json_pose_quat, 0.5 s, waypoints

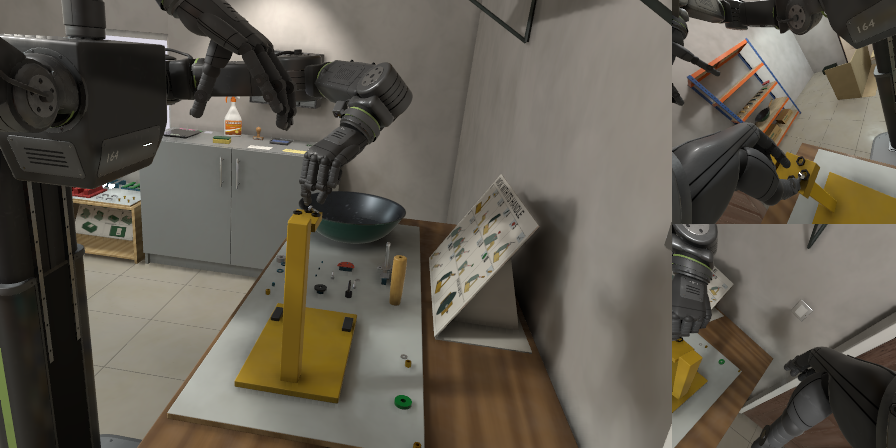R 432 -308 464, 0 0 -100, 100 0 0, 81, tips 13 -10 103, 18 89 104, 3 90 105, -11 90 102, -24 88 86. L 481 -93 317, -14 -4 -99, 54 84 -10, 7, tips 13 -25 104, 13 -53 106, 5 -37 62, -8 -34 55, -18 -33 49. Base. Camera 609 -833 538, -12 94 -33, 99 15 8
{"right": {"position": [0.432, -0.308, 0.464], "rotation": [0.001, -0.707, -0.707, 0.000], "gripper": 0.081, "thumb": [0.013, -0.010, 0.103], "index": [0.018, 0.089, 0.104], "middle": [0.003, 0.090, 0.105], "ring": [-0.011, 0.090, 0.102], "little": [-0.024, 0.088, 0.086]}, "left": {"position": [0.481, -0.093, 0.317], "rotation": [0.060, -0.284, -0.956, 0.037], "gripper": 0.007, "thumb": [0.013, -0.025, 0.104], "index": [0.013, -0.053, 0.106], "middle": [0.005, -0.037, 0.062], "ring": [-0.008, -0.034, 0.055], "little": [-0.018, -0.033, 0.049]}, "base": [0.000, 0.000, 0.000]}

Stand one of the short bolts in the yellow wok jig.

{"right": {"position": [0.432, -0.307, 0.465]}, "left": {"rotation": [0.058, -0.284, -0.956, 0.036], "gripper": 0.054, "thumb": [0.012, 0.009, 0.104], "index": [0.012, -0.088, 0.104]}, "base": [0.000, 0.001, 0.000]}
